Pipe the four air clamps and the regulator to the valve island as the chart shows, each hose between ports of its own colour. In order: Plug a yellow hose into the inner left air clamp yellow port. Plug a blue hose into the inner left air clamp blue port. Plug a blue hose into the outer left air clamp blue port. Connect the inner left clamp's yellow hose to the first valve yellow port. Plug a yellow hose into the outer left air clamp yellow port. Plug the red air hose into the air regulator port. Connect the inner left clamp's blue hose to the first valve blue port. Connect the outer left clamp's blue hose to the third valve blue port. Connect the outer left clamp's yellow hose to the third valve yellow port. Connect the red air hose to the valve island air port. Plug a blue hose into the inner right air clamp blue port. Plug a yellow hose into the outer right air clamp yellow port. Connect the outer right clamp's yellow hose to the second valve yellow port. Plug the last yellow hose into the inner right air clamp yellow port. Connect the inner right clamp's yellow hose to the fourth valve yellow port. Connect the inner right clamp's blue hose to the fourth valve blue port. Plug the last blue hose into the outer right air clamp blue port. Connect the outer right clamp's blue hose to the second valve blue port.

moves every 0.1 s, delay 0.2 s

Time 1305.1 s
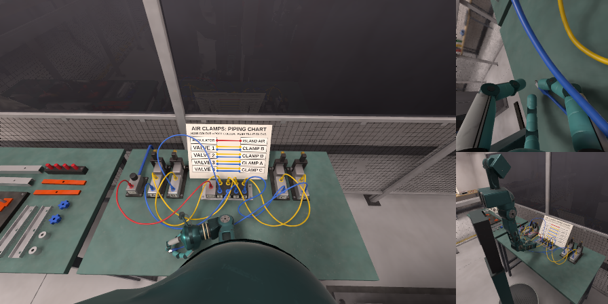C551 R445709290424561478559579517026t500479652i518511652m482511652e503650252 E513551

R500511500
R500509500
R500506500
R500504500
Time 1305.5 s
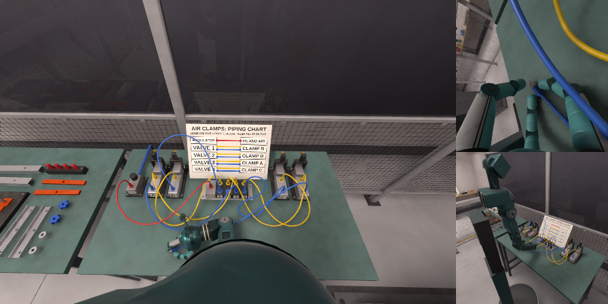C551 R444713290424561478558579517025t500479652i518510652m482510652e502649256 E513551

hold
Ri501501501
R500503500
Ri502501502m498501502
